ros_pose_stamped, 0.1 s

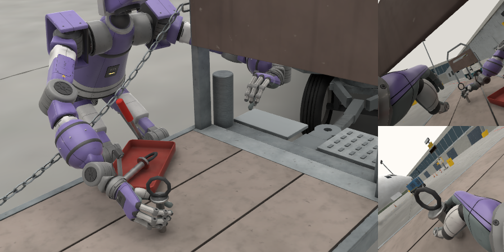R 834 -264 587, 55 76 -34, 81 -59 -1, 27, tips 15 24 124, 21 65 126, 4 66 125, -13 67 122. L 695 154 729, 22 -76 -61, -35 52 -78, 34, tips 15 -22 124, 21 -71 126, 4 -72 125, -12 -72 122. Camera 1683 -774 1280, -74 52 -42, 59 81 -5
right_pose: {position: {x: 0.8341, y: -0.2636, z: 0.5866}, orientation: {x: -0.731, y: -0.370, z: -0.510, w: 0.263}}
right_gripper: {position: 0.0268}
right_thumb: {thumb_x: 0.0150, thumb_y: 0.0240, thumb_z: 0.1244}
right_index: {index_x: 0.0209, index_y: 0.0653, index_z: 0.1257}
right_middle: {middle_x: 0.0040, middle_y: 0.0663, middle_z: 0.1253}
right_ring: {ring_x: -0.0129, ring_y: 0.0669, ring_z: 0.1218}
left_pose: {position: {x: 0.6951, y: 0.1542, z: 0.7290}, orientation: {x: -0.210, y: 0.873, z: -0.441, w: 0.022}}
left_gripper: {position: 0.0341}
left_thumb: {thumb_x: 0.0152, thumb_y: -0.0224, thumb_z: 0.1243}
left_index: {index_x: 0.0205, index_y: -0.0713, index_z: 0.1258}
left_middle: {middle_x: 0.0041, middle_y: -0.0718, middle_z: 0.1253}
left_ring: {ring_x: -0.0125, ring_y: -0.0716, ring_z: 0.1217}

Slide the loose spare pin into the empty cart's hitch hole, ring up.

right_pose: {position: {x: 0.8342, y: -0.2637, z: 0.5867}, orientation: {x: -0.731, y: -0.370, z: -0.510, w: 0.263}}
right_gripper: {position: 0.0179}
right_thumb: {thumb_x: 0.0150, thumb_y: 0.0290, thumb_z: 0.1244}
right_index: {index_x: 0.0209, index_y: 0.0593, index_z: 0.1257}
right_middle: {middle_x: 0.0040, middle_y: 0.0613, middle_z: 0.1253}
right_ring: {ring_x: -0.0128, ring_y: 0.0609, ring_z: 0.1217}
left_pose: {position: {x: 0.6951, y: 0.1541, z: 0.7290}, orientation: {x: -0.210, y: 0.873, z: -0.441, w: 0.022}}
left_thumb: {thumb_x: 0.0151, thumb_y: -0.0220, thumb_z: 0.1243}
left_middle: {middle_x: 0.0041, middle_y: -0.0724, middle_z: 0.1252}
